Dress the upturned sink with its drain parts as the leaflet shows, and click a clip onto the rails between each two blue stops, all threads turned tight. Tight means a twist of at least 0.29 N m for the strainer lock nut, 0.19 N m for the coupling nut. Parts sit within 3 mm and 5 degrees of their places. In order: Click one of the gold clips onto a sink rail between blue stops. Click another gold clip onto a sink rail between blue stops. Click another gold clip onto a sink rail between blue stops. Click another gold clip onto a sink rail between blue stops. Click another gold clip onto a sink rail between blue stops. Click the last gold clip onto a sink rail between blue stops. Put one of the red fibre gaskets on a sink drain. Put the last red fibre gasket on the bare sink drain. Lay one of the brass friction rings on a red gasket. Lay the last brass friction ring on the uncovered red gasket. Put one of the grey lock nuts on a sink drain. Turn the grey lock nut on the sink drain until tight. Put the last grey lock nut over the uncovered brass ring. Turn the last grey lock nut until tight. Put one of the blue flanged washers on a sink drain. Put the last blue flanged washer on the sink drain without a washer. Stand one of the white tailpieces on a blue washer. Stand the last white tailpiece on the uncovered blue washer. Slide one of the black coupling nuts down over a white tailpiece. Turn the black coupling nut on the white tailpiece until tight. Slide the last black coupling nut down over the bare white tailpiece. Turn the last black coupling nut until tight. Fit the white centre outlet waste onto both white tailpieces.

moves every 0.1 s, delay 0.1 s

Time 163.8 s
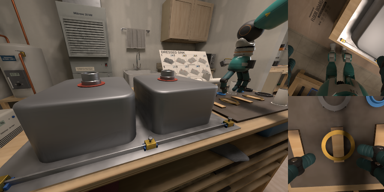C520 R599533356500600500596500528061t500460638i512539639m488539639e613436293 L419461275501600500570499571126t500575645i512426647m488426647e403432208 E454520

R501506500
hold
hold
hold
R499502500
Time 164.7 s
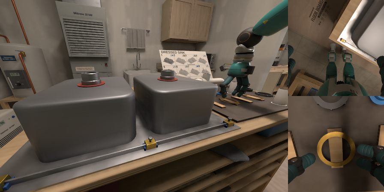C520 R599538355500600500596500528061t500460638i512539639m488539639e612438295 L419461275501600500570499571126t500575645i512426647m488426647e403432208 E454520

R500507500
R500504500
hold
hold
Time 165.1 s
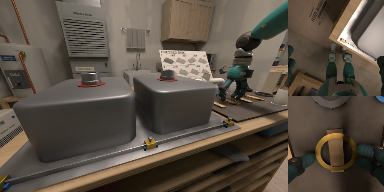C520 R599541355500600500596500528061t500460638i512539639m488539639e612439296 L419461275501600500570499571126t500575645i512426647m488426647e403432208 E454520

R500501500
R500502500
R500503500
R500504500
R500505500
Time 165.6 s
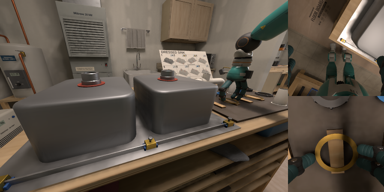C520 R599542355500600500596500528061t500460638i512539639m488539639e612439297 L419461275501600500570499571126t500575645i512426647m488426647e403432208 E454520

R500504500
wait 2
Rt500503499i500498500m500498500
Rt500506498i500496499m500496499
Ri500495499m500495499
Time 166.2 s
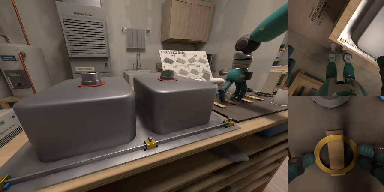C520 R599543355500600500596500528061t500461638i512539639m488539639e611439297 L419461275501600500570499571126t500575645i512426647m488426647e403432208 E454520

hold
Ri500497500
Rm500497500
R500502500t500502500
Rt500503500i500497500m500497500
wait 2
Rt500504499i500496499m500496499
R500501499
Rt500505498i500495499m500495499
hold
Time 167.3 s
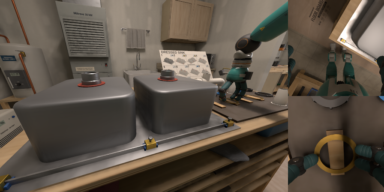C520 R599543355500600500596500528054t500465636i512535638m488536638e611439297 L419461275501600500570499571126t500575645i512426647m488426647e403432208 E454520

R500501500
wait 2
R500500500
R500499500
R500496500
R500494500
